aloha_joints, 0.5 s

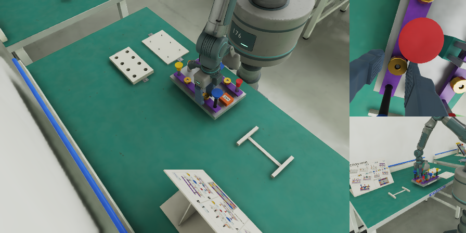R joints -17 44 112 1 27 -79, 495 147 896, -6 -1 -100, -99 -9 6, 39. Torso joints 281. Base. Camera 941 550 1652, -31 -45 -84, -79 61 -3
[-0.301, 0.768, 1.957, 0.025, 0.471, -1.386, 0.43, 0.281, 0.000, 0.000, 0.000]

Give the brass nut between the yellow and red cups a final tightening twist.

[-0.300, 0.723, 1.968, 0.023, 0.506, -1.384, 0.43, 0.281, 0.000, 0.000, 0.000]
